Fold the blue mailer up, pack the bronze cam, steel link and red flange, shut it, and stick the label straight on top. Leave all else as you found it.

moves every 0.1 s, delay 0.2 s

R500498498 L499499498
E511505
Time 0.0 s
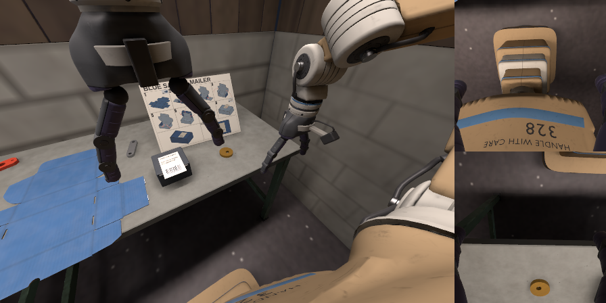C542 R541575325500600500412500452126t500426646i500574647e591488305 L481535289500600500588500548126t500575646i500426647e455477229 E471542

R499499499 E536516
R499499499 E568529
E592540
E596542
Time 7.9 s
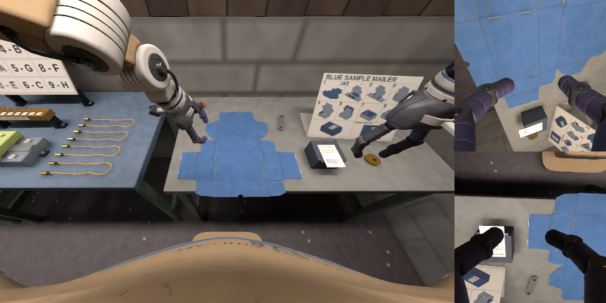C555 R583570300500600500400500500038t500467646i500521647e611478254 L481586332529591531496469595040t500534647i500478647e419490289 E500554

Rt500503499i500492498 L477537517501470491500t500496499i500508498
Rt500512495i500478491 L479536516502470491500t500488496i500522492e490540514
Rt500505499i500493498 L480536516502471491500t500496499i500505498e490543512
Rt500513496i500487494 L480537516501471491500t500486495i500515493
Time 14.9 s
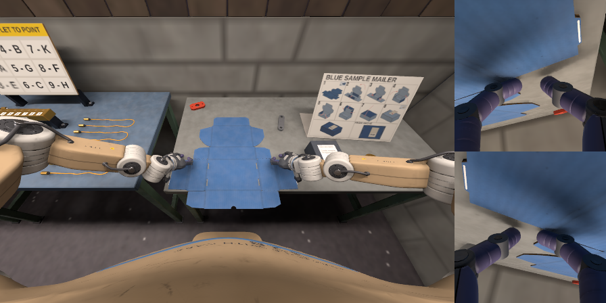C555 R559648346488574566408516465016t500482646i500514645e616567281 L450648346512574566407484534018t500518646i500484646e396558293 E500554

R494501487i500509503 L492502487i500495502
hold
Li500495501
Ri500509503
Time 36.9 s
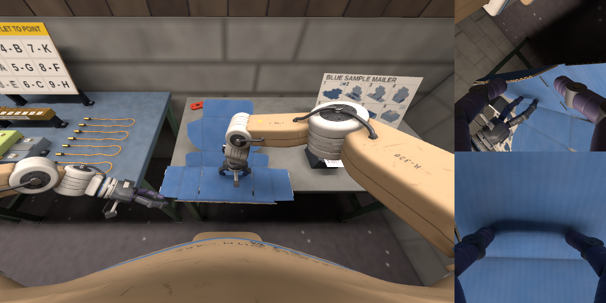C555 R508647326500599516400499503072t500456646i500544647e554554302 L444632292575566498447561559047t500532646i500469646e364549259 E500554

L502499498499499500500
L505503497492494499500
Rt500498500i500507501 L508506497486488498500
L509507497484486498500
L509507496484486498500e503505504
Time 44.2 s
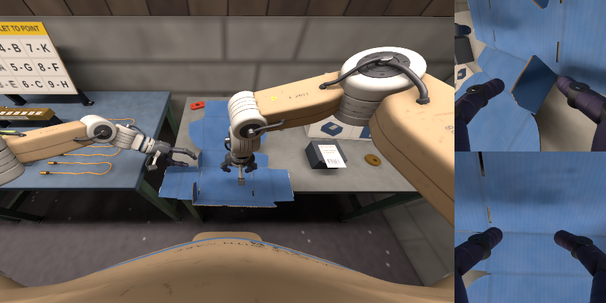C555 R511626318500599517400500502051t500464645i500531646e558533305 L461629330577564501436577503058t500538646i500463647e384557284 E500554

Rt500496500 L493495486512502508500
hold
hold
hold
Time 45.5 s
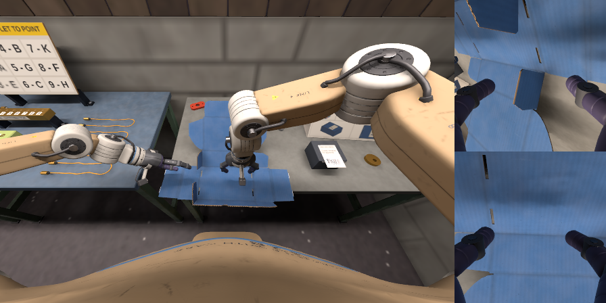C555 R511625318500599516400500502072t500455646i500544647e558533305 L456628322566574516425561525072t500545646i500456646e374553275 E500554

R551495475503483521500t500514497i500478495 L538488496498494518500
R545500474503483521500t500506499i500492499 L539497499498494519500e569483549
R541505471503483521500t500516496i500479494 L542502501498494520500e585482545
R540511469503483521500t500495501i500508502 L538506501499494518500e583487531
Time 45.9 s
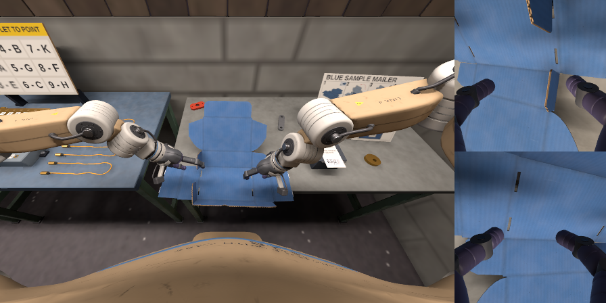C555 R529623310470594517406474479047t500467646i500531646e599536300 L469621320544588518410541517073t500545646i500456646e388548291 E500554

R538515469503483521500t500493502 L529510500499495516500e572489517
R536517468504483521500i500513503 L524521502499495516500e573492508
R533516470504484520500 L521531504499494517500e578497500
R520509482503491512500 L514539503500496511500e556513494
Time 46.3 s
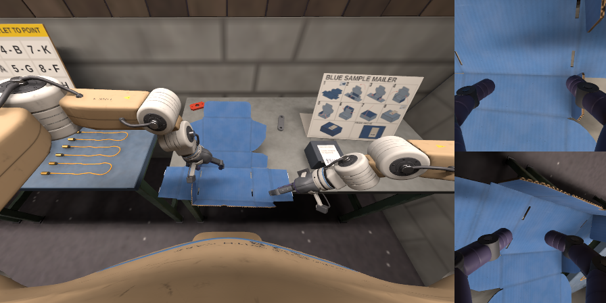C555 R545628297441580509426450456038t500471645i500526645e631546271 L484625321518597518402517508073t500545646i500456646e420542305 E500554

R507503492 L507545502e528527493
L500538501e510529494
L498528499
L499515498
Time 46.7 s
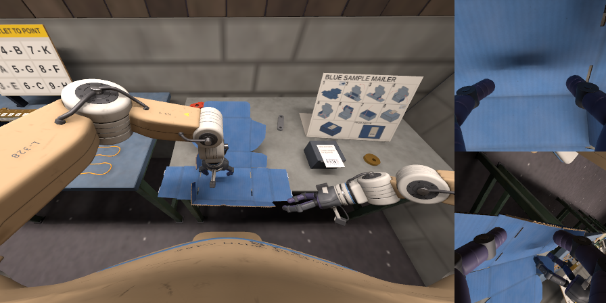C555 R554632289426567503443439444047t500468646i500531646e637547259 L490641323500599517400500502073t500545646i500456646e443547304 E500554

R500500499
hold
hold
Lt500498501i500499502
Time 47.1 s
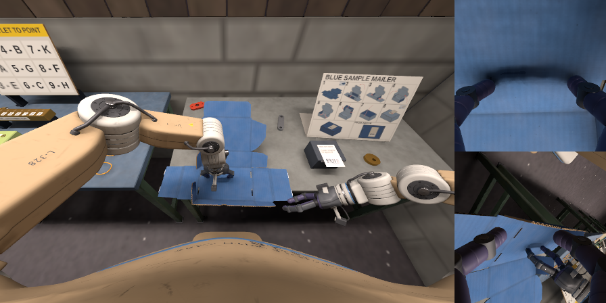C555 R554632289426567503443439444047t500468646i500531646e637547259 L491648323501598518400500502073t500546646i500456646e444552303 E500554

Li500498502
R498498500
R497498500 Lt500497501
hold
Lt500497500
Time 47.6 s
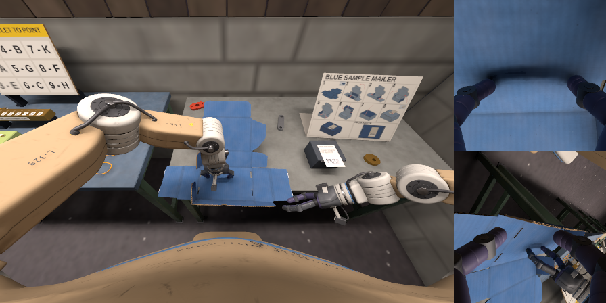C555 R554632290426567502443439444047t500468646i500531646e637547259 L491647323501598518400501502073t500546646i500457646e444551303 E500554

Li500498502
Lt500497500
R498500499497502501500 Li500497502
R494504498491507502500
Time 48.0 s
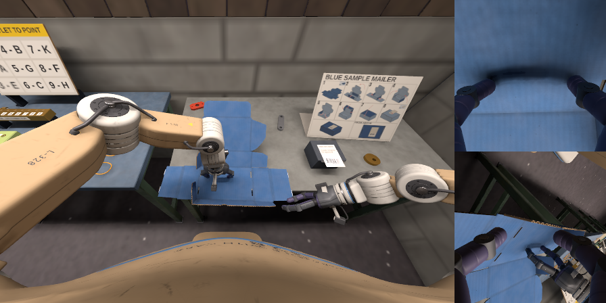C555 R553632290426567502443439444047t500468646i500531646e637548260 L491647323501598518400501502073t500546646i500456646e444551303 E500554

R491507496486512503500 Lt500496500
R491509495484514503500
R491508496484514503500
R490507497484513503500
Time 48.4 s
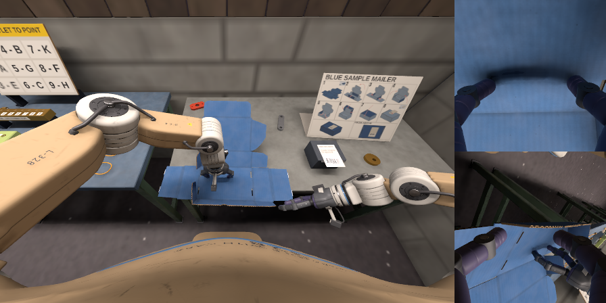C555 R551634289424565502440430462047t500468646i500531646e637550261 L491647323502598518400501502073t500546646i500456647e444551303 E500554

R490507498486512503500 Li500496501
R489505498491508502500
R486504499496504501500
R476503503 Lt500496501
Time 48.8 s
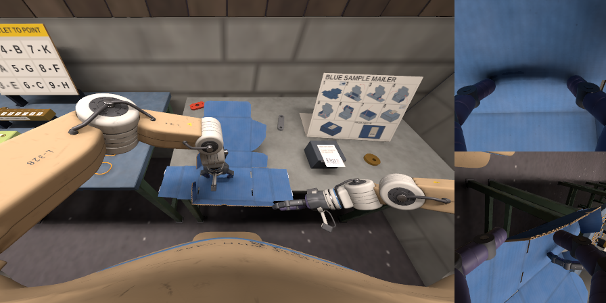C555 R547638288421562502438422489047t500468646i500531646e635554263 L491647323502598518400501502073t500545646i500456647e444551303 E500554

R471499510499501500500e485509522
R477488526
R484481535499501499500
R483482531498500500500 Lt500496500i500496501
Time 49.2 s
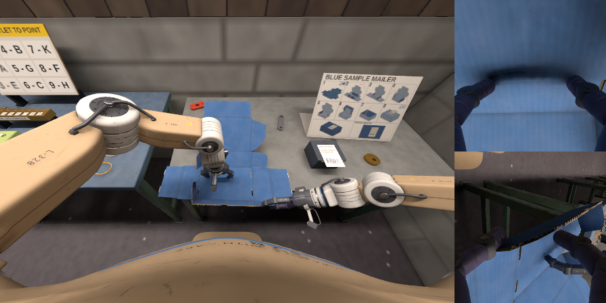C555 R537638291421561502439421494047t500468646i500531646e630558269 L491647323501598518400501502073t500545646i500456647e444551303 E500554

R479486524498499500500
R475489516499497500500
R472492510499495500500
R470497504499494500500t500502500
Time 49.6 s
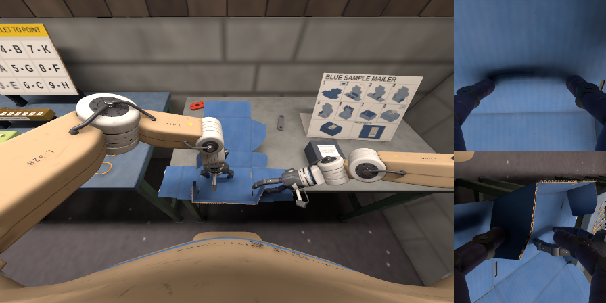C555 R529632304421561500439421495048t500467646i500531646e625556278 L491647323501598518400501502073t500545646i500456647e444551303 E500554

R469501498499494499500
R471504491499494499500e476505518
R474507485499494500500e478507514
R479510480499495500500
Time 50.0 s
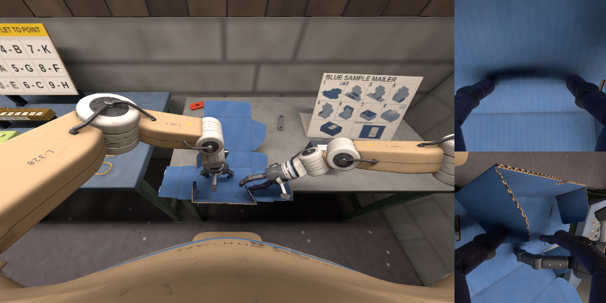C555 R517632305422562491439421491047t500467646i500531646e615558287 L491647323501598518400501502073t500545646i500456647e444551303 E500554

R485510481t500501499
R493505488500499500500
R501499500500500500500
R510491513500502500500
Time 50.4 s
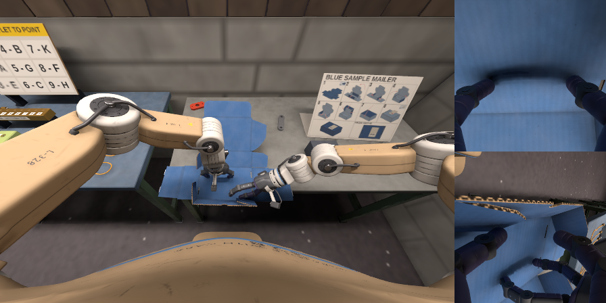C555 R509636297422562486439421489046t500469646i500531646e608562290 L491647323501598518400501502073t500545646i500456647e445551303 E500554

R518487520501504500500
R523488517501505500500t500499501
R526491511502507500500
R529495505502509500500
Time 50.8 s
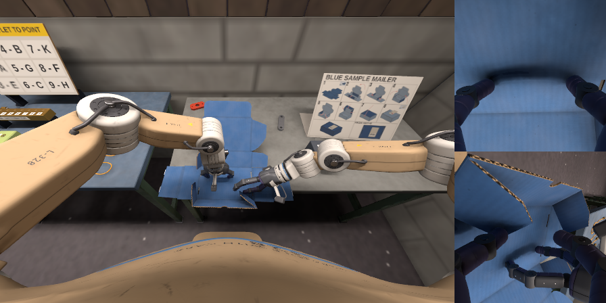C555 R515632303422562489439421490046t500469645i500531646e611559289 L491647323501598518400501502073t500545646i500455646e445551303 E500554

R533498500502509500500t500499500
R538499498502506500500
R541502506e519490482
R539508525499501501500e505493497
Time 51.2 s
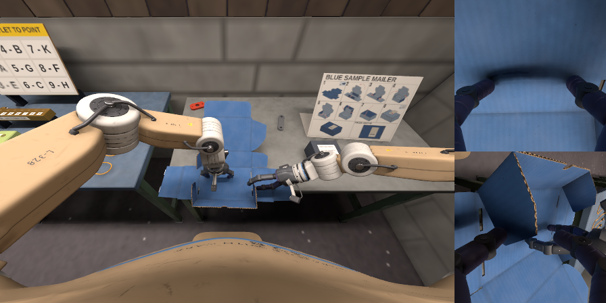C555 R528631306421562501438422495047t500468646i500531646e622556281 L491647323501598518400501502073t500545646i500456646e444551303 E500554

R534513540498501500500e492499510
R526513543498501500500
R517510543498502500500
R508508548498502499500
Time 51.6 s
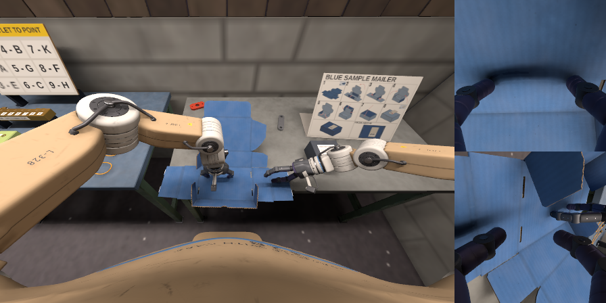C555 R545635318421561502439421498047t500467646i500531646e625554278 L491647323501598518400501502073t500545646i500456646e444552303 E500554

R502507552498502499500
R499507553
R498505543499502499500
R496502525
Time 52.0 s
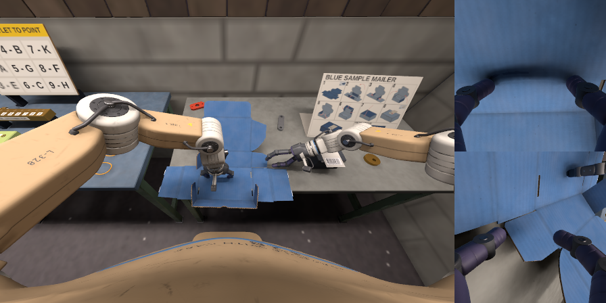C555 R548639339421561501439421502047t500467646i500531646e613558289 L491647323501598518400501502073t500545646i500456646e444551303 E500554

R494500512
R493499505
R489498502500501500500
R479496500499501500500
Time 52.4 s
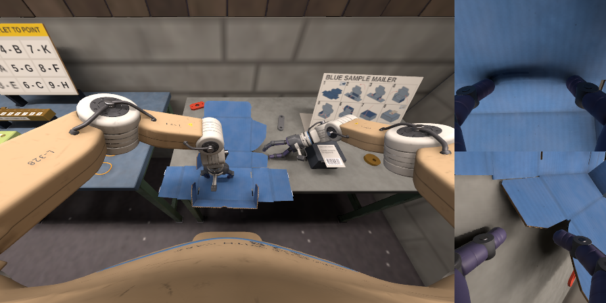C555 R547640349421561502439421503047t500467646i500531646e598562296 L491647323501598518400501502073t500545646i500456646e444551303 E500554

R476496498
R485496498
R496498498500501500500
hold
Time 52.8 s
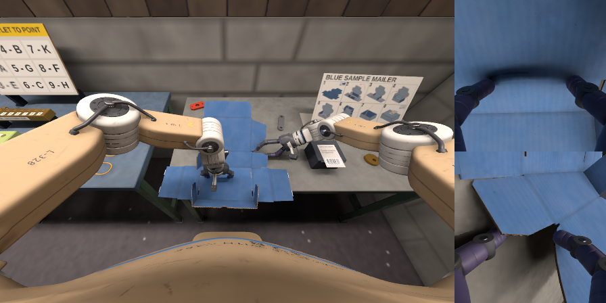C555 R540640350421561502439421504047t500467646i500531646e595562297 L491647323501598518400501502073t500545646i500455646e444551303 E500554

hold
R499498499
R499498498
R495490485
R489479469
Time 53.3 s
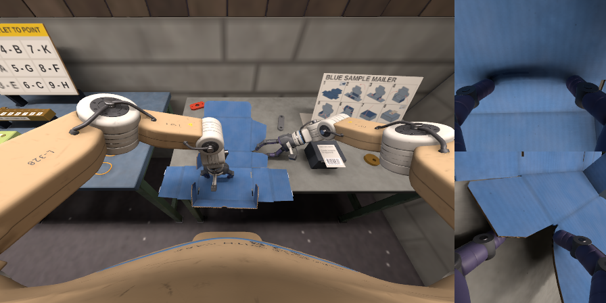C555 R539639349421561502439421505047t500467646i500531646e596562297 L491647323501598518400501502073t500545646i500456646e444551303 E500554

R485476465 Li500497501
R481481469500500500500
R476487479500502500500t500501500
R473490486500503500500t500502500
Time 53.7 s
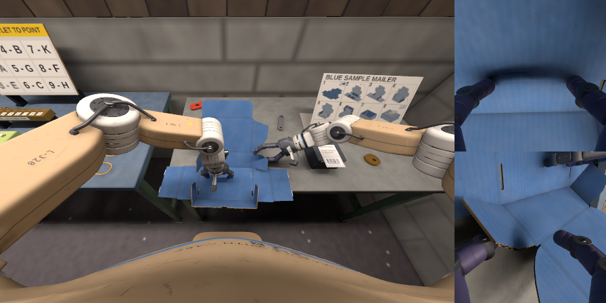C555 R535632338421562503438421505049t500466646i500531646e609558291 L491647323501598518400501502073t500545646i500456646e444551303 E500554

R471494494499504501500
R469498499499504501500t500503500
R469504504500504500500
R471509509501505500500
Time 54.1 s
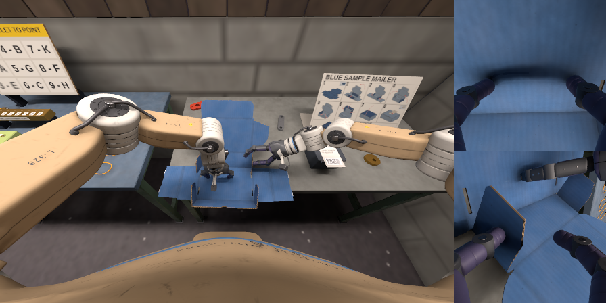C555 R523629334422562507439421509048t500466646i500531646e611558290 L491647323501598518400501502073t500545646i500456646e444551303 E500554

R476514514500505500500
R482516517500504500500
R489512512
R496503503501501500500
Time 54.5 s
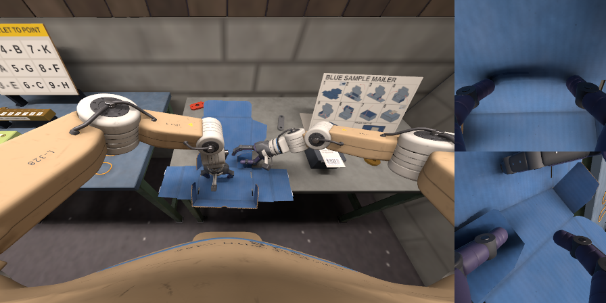C555 R512634339422562511440421513046t500469646i500531646e602563293 L491647323501598518400501502073t500545646i500456646e445551303 E500554

R505493492501500500500t500499500
R514483484500498500500 Li500497502
R521481483500496500500
R523485486500495500500t500499500
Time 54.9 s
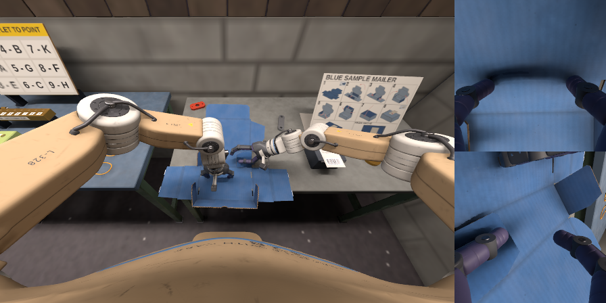C555 R512634339422562512440421513045t500469646i500531646e600565294 L491647323501598518400501502073t500545646i500455646e445551303 E500554

R526491490500494500500t500499500
R530496494500492500500
R536498498500493500500 Li500496501
R540499498499497501500t500496500i500504500e514490495
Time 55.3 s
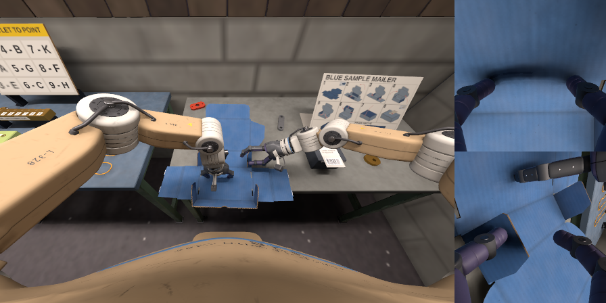C555 R523629333422562507439421508046t500468646i500531646e610560290 L491647323502598518400501502073t500545646i500456647e444551303 E500554

R536504492490503503500t500494500i500506500
R526508485479509507500
R517508483476511508500t500497500
R511504486479510507500
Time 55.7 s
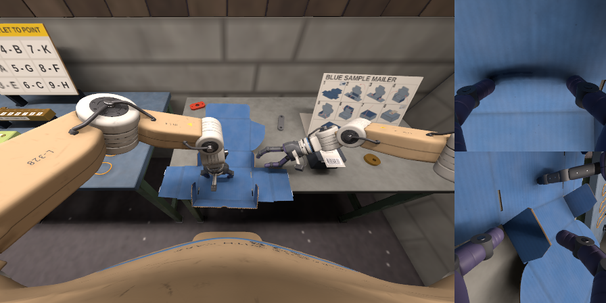C555 R539630331419559500442420516055t500464646i500535646e616556287 L491647323502598518400501502073t500545646i500456647e444551303 E500554

R506501490484507505500
R503499495490505504500
R500497497492504503500
R500497497492504503500
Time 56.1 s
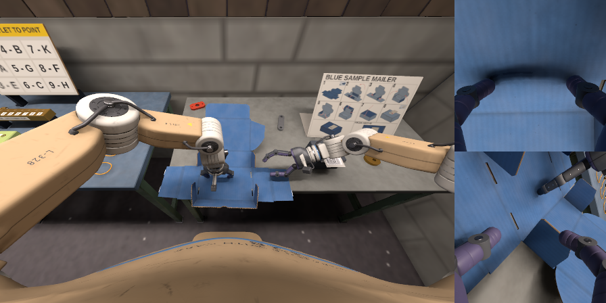C555 R543632326414551496453424545058t500462646i500537646e618561283 L491647323502598518400501502073t500545646i500456647e444551303 E500554

R499494497491504503500
R498491498488506504500
R494485499482508506500
R491480502478511508500
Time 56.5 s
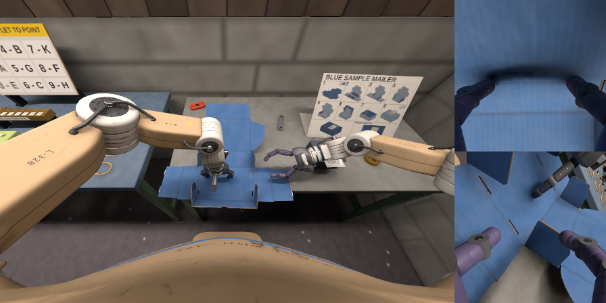C555 R543630325411546495460429558058t500462646i500537646e618562282 L491647323501598518400501502073t500545646i500456647e444551303 E500554

R489483503478511508500
R488489504480510507500
R486494506481509507500
R485498507481509507500
